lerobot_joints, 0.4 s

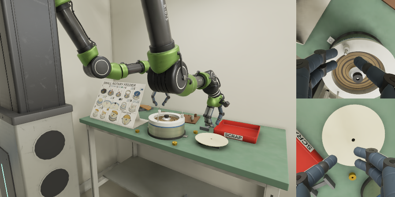R joints 1 13 77 -21 -56 -146, 610 -266 102, -1 0 -100, -88 48 1, 28, tips 0 -23 145, 12 22 146, -12 22 146. L joints -12 23 74 26 -71 133, 626 70 158, -4 6 -100, 56 -82 -7, 27, tips 0 23 145, 12 -22 147, -12 -21 147. Torso joints 826. Base. Camera -277 -501 409, 79 58 -20, 59 -81 -1
{"right_j1.pos": 1.4, "right_j2.pos": 13.5, "right_j3.pos": 77.0, "right_j4.pos": -20.9, "right_j5.pos": -56.0, "right_j6.pos": -146.1, "right_grip.pos": 22, "right_thumb_x.pos": 0.0, "right_thumb_y.pos": -23.0, "right_thumb_z.pos": 145.4, "right_index_x.pos": 11.5, "right_index_y.pos": 21.9, "right_index_z.pos": 146.4, "right_middle_x.pos": -11.5, "right_middle_y.pos": 22.3, "right_middle_z.pos": 146.3, "left_j1.pos": -11.6, "left_j2.pos": 22.5, "left_j3.pos": 73.9, "left_j4.pos": 25.6, "left_j5.pos": -70.8, "left_j6.pos": 132.9, "left_grip.pos": 21, "left_thumb_x.pos": 0.0, "left_thumb_y.pos": 22.5, "left_thumb_z.pos": 145.4, "left_index_x.pos": 11.5, "left_index_y.pos": -21.7, "left_index_z.pos": 147.0, "left_middle_x.pos": -11.5, "left_middle_y.pos": -21.1, "left_middle_z.pos": 147.0, "t1.pos": 826.2, "forward.pos": 0.0, "left.pos": 0.0, "turn_left.pos": 0.0}

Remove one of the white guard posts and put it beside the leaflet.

{"right_j1.pos": 1.4, "right_j2.pos": 13.5, "right_j3.pos": 77.0, "right_j4.pos": -20.9, "right_j5.pos": -56.0, "right_j6.pos": -146.1, "right_grip.pos": 23, "right_thumb_x.pos": 0.0, "right_thumb_y.pos": -22.2, "right_thumb_z.pos": 145.4, "right_index_x.pos": 11.5, "right_index_y.pos": 21.8, "right_index_z.pos": 146.4, "right_middle_x.pos": -11.5, "right_middle_y.pos": 22.2, "right_middle_z.pos": 146.4, "left_j1.pos": -11.6, "left_j2.pos": 22.5, "left_j3.pos": 72.6, "left_j4.pos": 25.9, "left_j5.pos": -69.3, "left_j6.pos": 132.2, "left_grip.pos": 21, "left_thumb_x.pos": 0.0, "left_thumb_y.pos": 22.8, "left_thumb_z.pos": 145.8, "left_index_x.pos": 11.5, "left_index_y.pos": -21.7, "left_index_z.pos": 147.0, "left_middle_x.pos": -11.5, "left_middle_y.pos": -21.0, "left_middle_z.pos": 147.1, "t1.pos": 826.1, "forward.pos": -0.2, "left.pos": -0.1, "turn_left.pos": 0.0}
